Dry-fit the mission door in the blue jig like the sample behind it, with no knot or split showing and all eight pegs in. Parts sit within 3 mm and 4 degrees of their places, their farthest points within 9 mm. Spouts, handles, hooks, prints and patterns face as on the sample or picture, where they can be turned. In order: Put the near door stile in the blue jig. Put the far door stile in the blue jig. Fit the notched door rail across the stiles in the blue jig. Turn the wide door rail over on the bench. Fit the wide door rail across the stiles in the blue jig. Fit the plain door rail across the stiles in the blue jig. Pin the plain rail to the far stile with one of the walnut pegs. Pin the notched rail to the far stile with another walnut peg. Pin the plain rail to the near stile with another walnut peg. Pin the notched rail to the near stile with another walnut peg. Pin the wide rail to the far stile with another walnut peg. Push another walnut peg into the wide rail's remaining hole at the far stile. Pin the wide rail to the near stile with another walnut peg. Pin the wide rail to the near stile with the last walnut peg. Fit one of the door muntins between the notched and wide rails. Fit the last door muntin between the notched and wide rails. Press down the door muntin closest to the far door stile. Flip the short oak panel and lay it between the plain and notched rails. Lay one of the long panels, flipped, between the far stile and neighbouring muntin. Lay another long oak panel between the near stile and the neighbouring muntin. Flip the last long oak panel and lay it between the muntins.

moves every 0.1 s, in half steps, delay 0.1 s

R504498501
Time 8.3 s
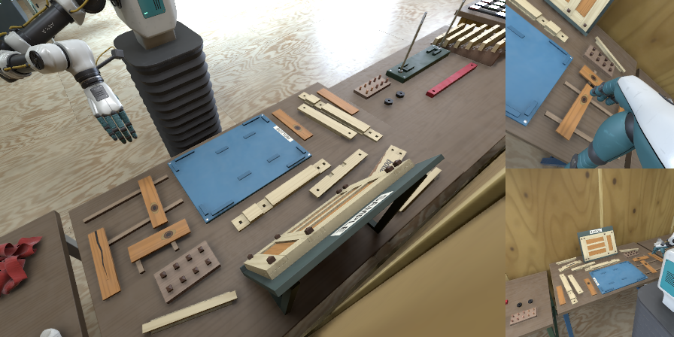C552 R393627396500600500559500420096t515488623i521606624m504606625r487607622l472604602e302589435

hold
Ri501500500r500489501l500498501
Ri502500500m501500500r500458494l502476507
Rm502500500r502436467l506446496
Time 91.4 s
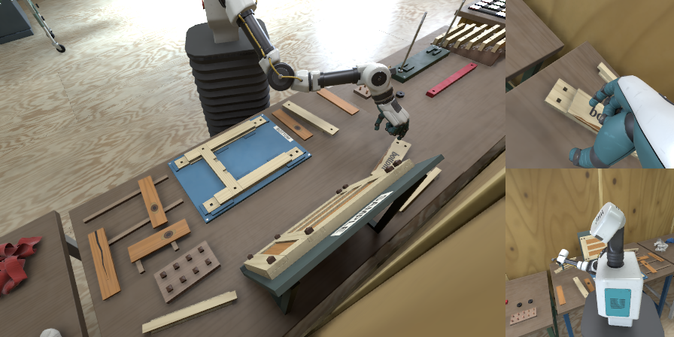C552 R616666416501600500576500435046t515505624i515589625m506543574r490541565l478539559e521628457

B511504501
hold
hold
hold
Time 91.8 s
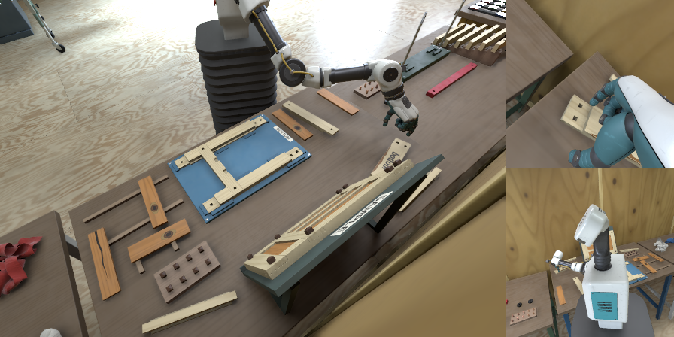C552 R624667420500600500576500435048t515504624i515589626m506543574r490540566l478540560e527628459

hold
R508500508
hold
hold
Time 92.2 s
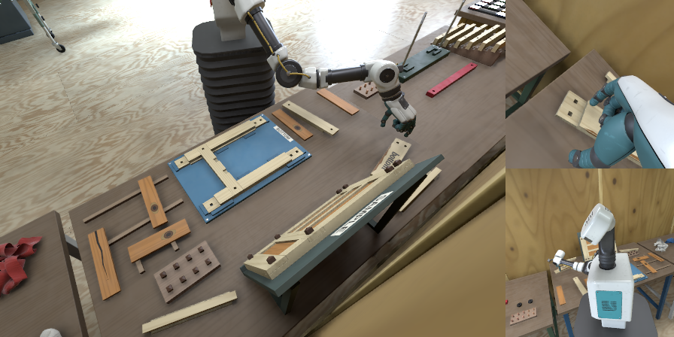C552 R622666419500600500576500435048t515504624i515589626m506543574r490540566l478540560e527628460

hold
hold
R509494498
R524494493
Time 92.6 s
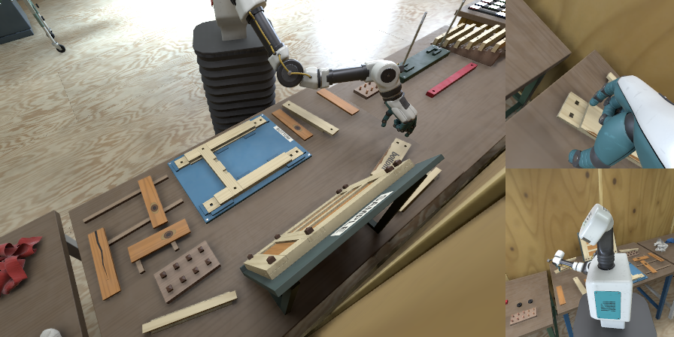C552 R623666419500600500576500435048t515504624i515589626m506543574r490540566l478540560e527628460

R542496487
R547502484
R539514488
R522526494
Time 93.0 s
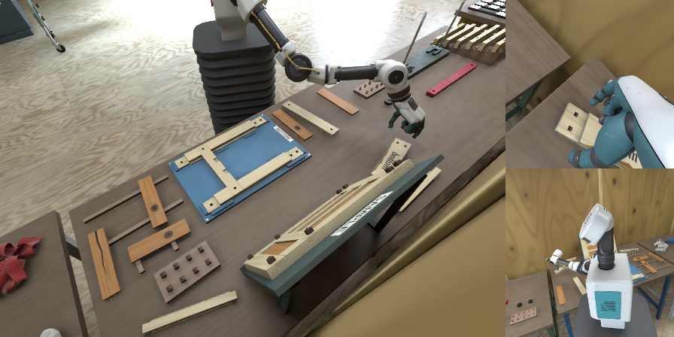C552 R630667417500600501576500435048t515504624i515589626m506543574r490540566l478540560e537624464

R507530497
R500524500
R498512502
R497502503
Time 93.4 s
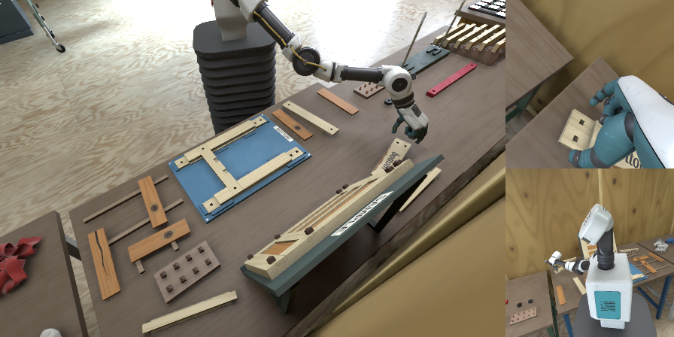C552 R633673415500600500576500435048t515504624i515589626m506543574r490540566l478540560e542621468

hold
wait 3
R496494501
hold
hold
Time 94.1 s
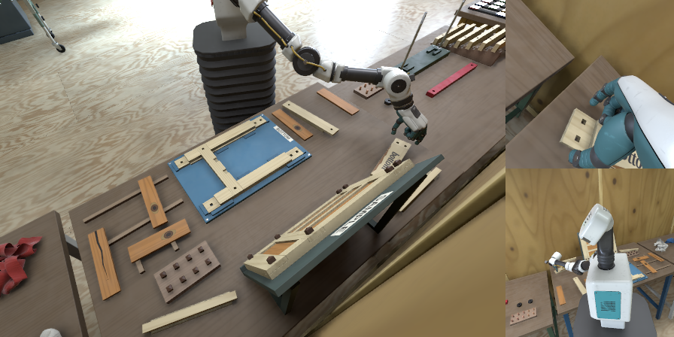C552 R633673416500600500576500435048t515504624i515589626m506543574r490540566l478540560e542621468

hold
R497506503
R497518503
R497528503
R498528502
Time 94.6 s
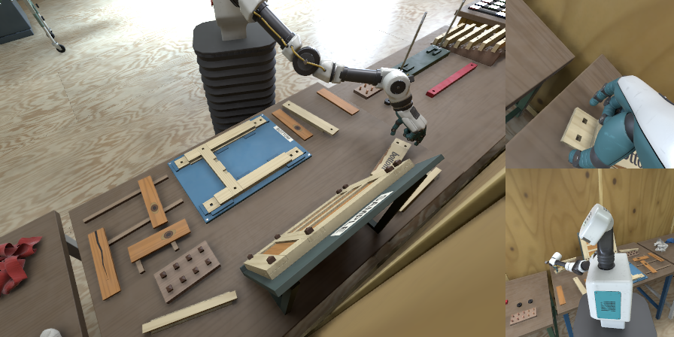C552 R633675416500600500576500435048t515504624i515589626m506543574r490540566l478540560e542621468

R497522503
R497516503
R497506503
hold
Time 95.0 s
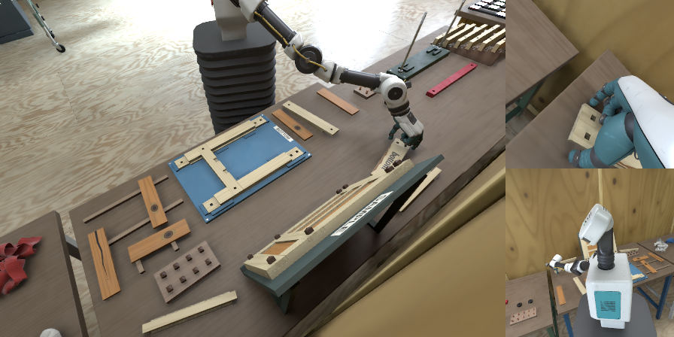C552 R633681416500600500576500435048t515504624i515589626m506543574r490540566l478540560e544620470

hold
hold
R496502501500500502500
Ri501501500
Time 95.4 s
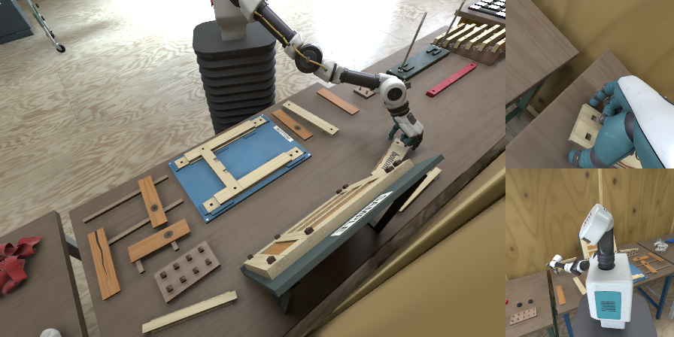C552 R633681416501600500576499435047t515504624i515589626m506543574r490540566l478540560e544620470

R495504503
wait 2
Rt500506501i500496500
Rt500506500
hold
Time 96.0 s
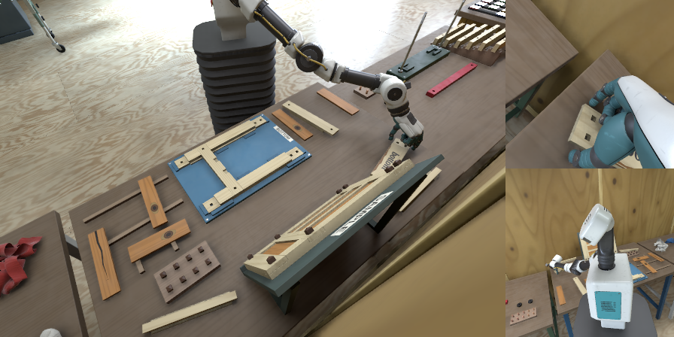C552 R633681415500600499576499435047t515504624i515588625m506543574r490540566l478540560e545620471

Rt500505500i500495500
Rt500505500
Rt500505500
Ri500495500
Rt500505500
Rt500505500i500495500
Rt500505500i501500500
Rt500501500
Rt500505500i501495500m500500499
R495504503t500509500i501490500m500500497r500500497l501500498
Rt500511500i501488500
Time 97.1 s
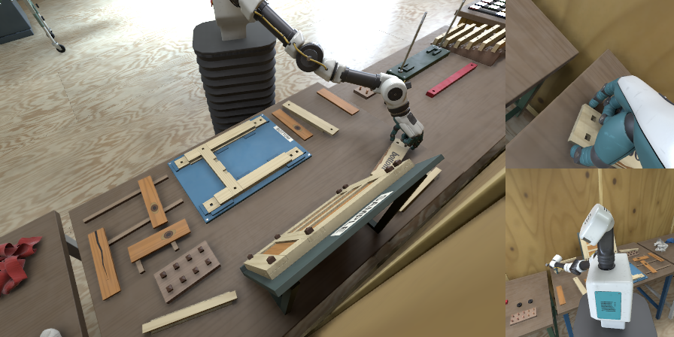C552 R634681415500600500576500435038t515511624i515584625m506543573r490540566l479540559e546619471

R495502503i501489500m500500497r500500497l501500497
R495488505t501511499i501489499m500500497r500500497
R495472505500500502500m500500497l501500498
R499444506495500505500m500500497r500500497l500500498
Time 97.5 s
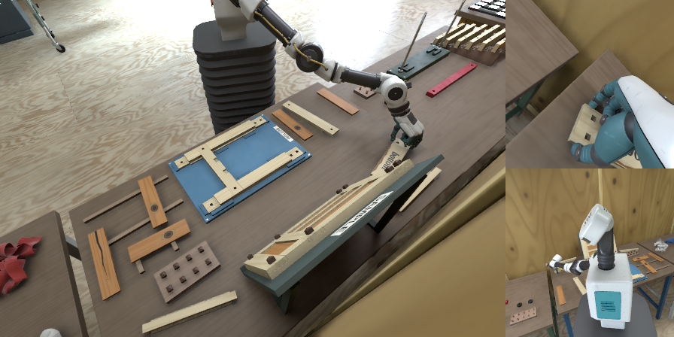C552 R633680416500600500576500435035t515512624i515582625m506543570r490540562l479540556e545619470

R501420506490500508500
R502396509487500512500m500500497r500501497l500500498
R504388511485500513500
R506380511482500515500m500500497r500501497l500501498
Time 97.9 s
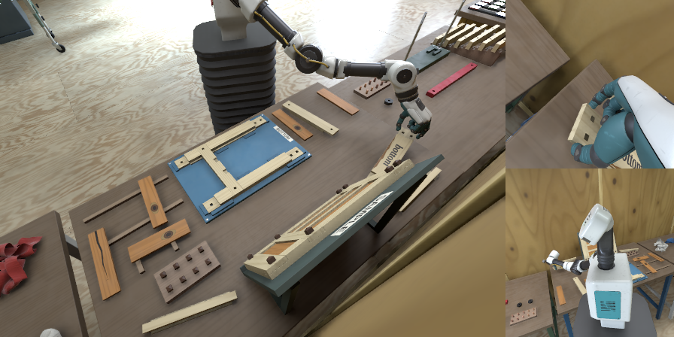C552 R634665416494600493576500435035t516512624i515582625m506543566r490541559l479540554e544620470

R505384513482500515500
R506382511484500515500
R505386513484500515500t500510499m500501498r500501499l500501498
R506386511484500515500
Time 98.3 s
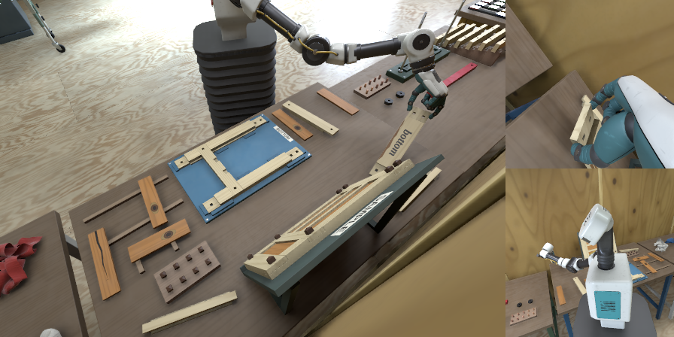C552 R635643418484597482576500435035t516512624i515582625m506543564r490541557l478541552e550614472

R504392511484500515500
R502410509488500510500m500501500r499501499
R501430506492500507500
R496450501500500502500
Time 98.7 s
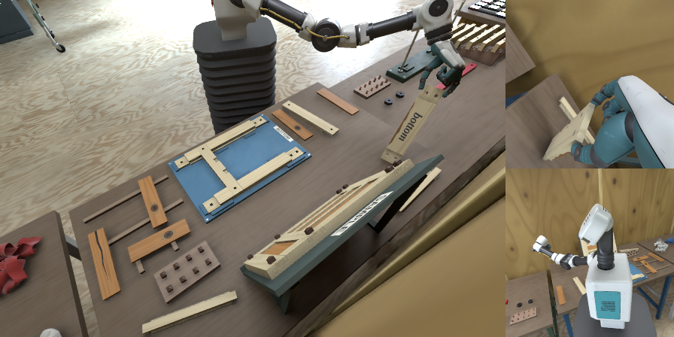C552 R636624419477593473576500434036t516512624i515581625m506545563r490542556l478541551e558603477

R494454499503500497500
R491466496508500492500
R491472496511500488500
R489482494518500483500
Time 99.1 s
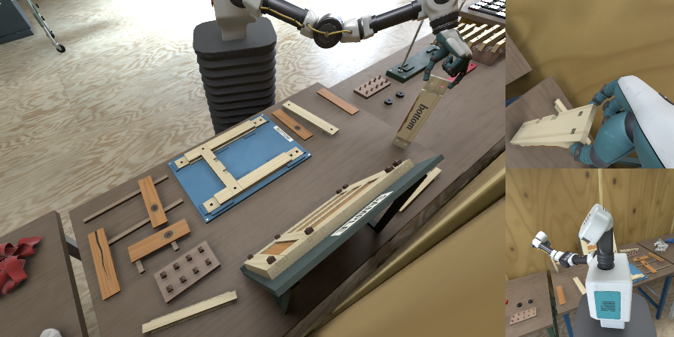C552 R636616418480595477576500434036t516512624i515581625m506545563r489543556l478541551e559600475

R489490494523500480500
R490494492527500477500
R489494494525500479500
R491494496520500482500
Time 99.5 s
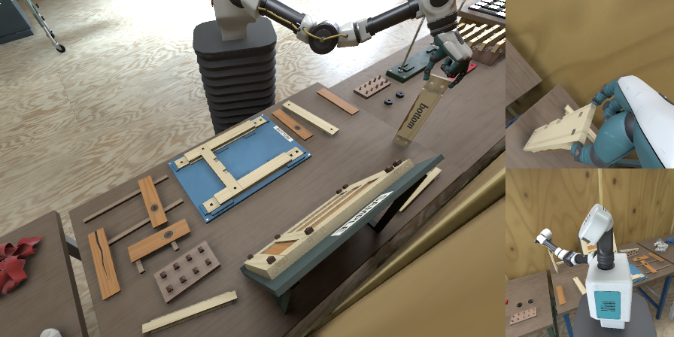C552 R635616417492599492576500435036t515512624i515581625m506545563r489543556l478541551e555601469

R494494501513500488500
R496494501508500493500
hold
hold
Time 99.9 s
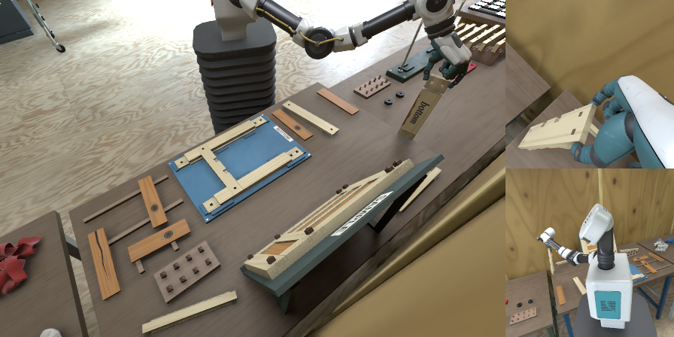C552 R634615417499600500576500435036t515512624i515581625m506545563r489543556l478541551e551603464

hold
hold
hold
R496496501
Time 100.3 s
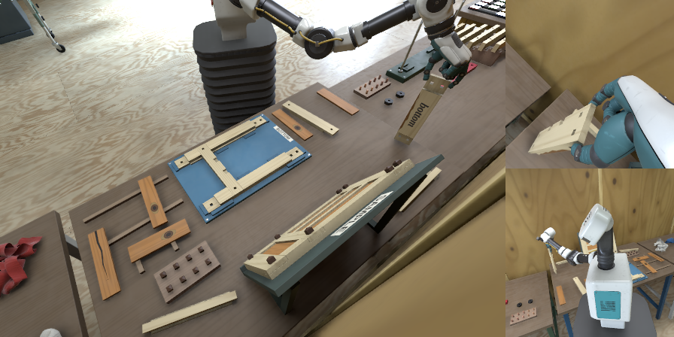C552 R634615417499600500576501435036t515512624i515581625m506545563r489543556l478541551e551603464

hold
hold
hold
R493504496
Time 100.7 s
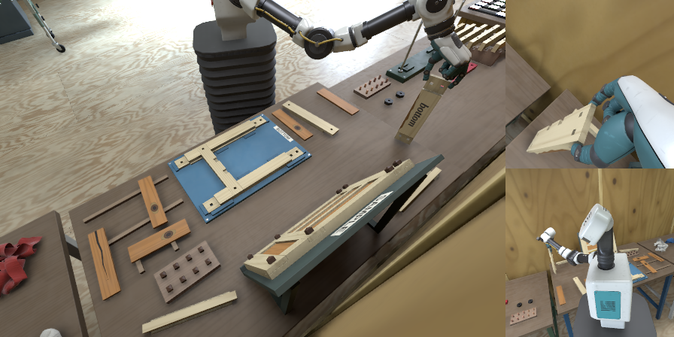C552 R634615417499600500576500435036t515512624i515581625m506545563r489543556l478541551e551603464

R484512488500498498500
R466514468
R448512448
R433518430
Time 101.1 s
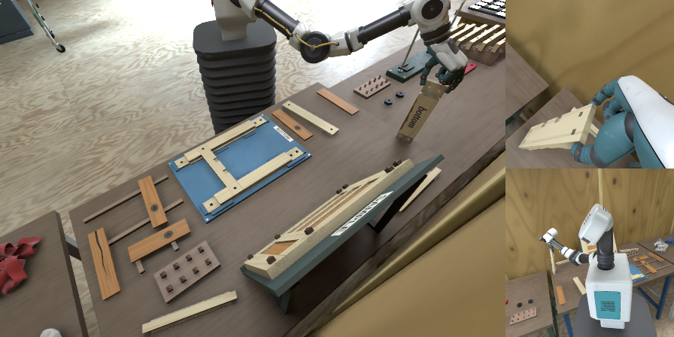C552 R629618411500600500576500435036t515512624i515581625m506545563r489543556l478541551e545606457

R429526423
R429534423
R430538425
R433546430
